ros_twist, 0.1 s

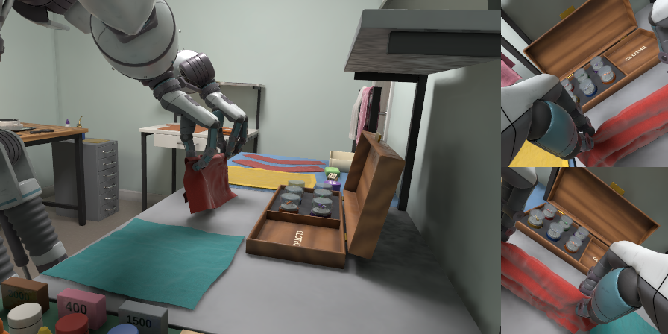R 491 -24 919, -2 0 -100, 99 -14 -2, 0, tips 22 49 154, 31 66 155, 5 61 155. L 545 157 919, -1 0 -100, -97 24 1, 0, tips 21 -48 154, 31 -64 155, 5 -61 154. Camera 648 -844 1096, -3 98 -22, 100 5 6

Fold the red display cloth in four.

right_twist: {linear: {x: 0.000, y: 0.000, z: 0.000}, angular: {x: 0.00, y: 0.00, z: 0.00}}
right_gripper: {position: 0.000}
right_thumb: {thumb_x: 0.000, thumb_y: 0.000, thumb_z: 0.000}
right_index: {index_x: 0.000, index_y: 0.000, index_z: 0.000}
right_middle: {middle_x: 0.000, middle_y: 0.000, middle_z: 0.000}
left_twist: {linear: {x: 0.000, y: 0.000, z: 0.000}, angular: {x: 0.00, y: 0.00, z: 0.00}}
left_gripper: {position: 0.000}
left_thumb: {thumb_x: 0.000, thumb_y: 0.000, thumb_z: 0.000}
left_index: {index_x: 0.000, index_y: 0.000, index_z: 0.000}
left_middle: {middle_x: 0.000, middle_y: 0.000, middle_z: 0.000}
